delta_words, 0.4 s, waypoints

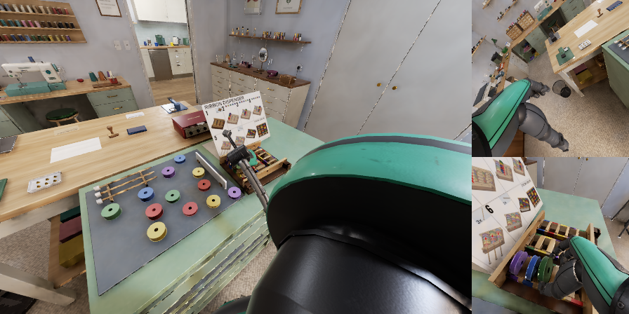R 44 494 567, -29 87 39, 80 0 59, 33, tips 15 13 124, 15 78 125, 6 45 63, -10 42 56, -22 42 51. L -564 108 -185, 0 100 0, 74 0 -67, 96, tips 15 12 123, 21 -106 124, 4 -106 125, -13 -107 122, -28 -104 102. Base. Head -48 37. Camera 563, 3 63 77, 100 -4 0

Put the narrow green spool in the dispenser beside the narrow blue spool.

R right 4 down 12 near 6 tipaway 7 tipleft 6 close 14t500513498i501489499m500500500r500499501l500500500 L right 1 up 1 tipaway 0 B500500500
